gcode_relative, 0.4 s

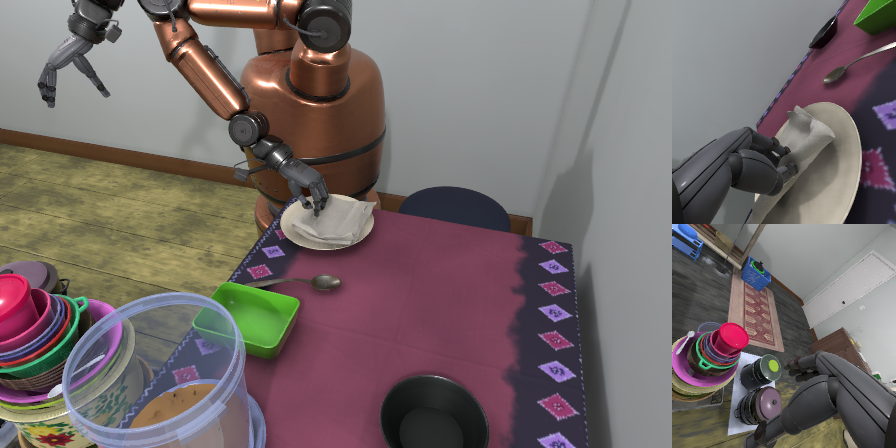R 538 109 273, 0 0 -100, 100 0 0, 81, tips 13 -10 103, 18 89 104, 3 90 105, -11 90 102. L 157 355 34, -16 18 -97, 59 -77 -24, 0, tips 16 -39 101, 20 -51 106, 3 -47 104, -11 -43 102. Camera 465 1132 617, -34 -73 -60, -90 44 -2

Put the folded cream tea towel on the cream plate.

T2 G91 G1 X6.2 Y-8.3 Z-4.6 A0.1 B0.0 C-0.5 S0.0
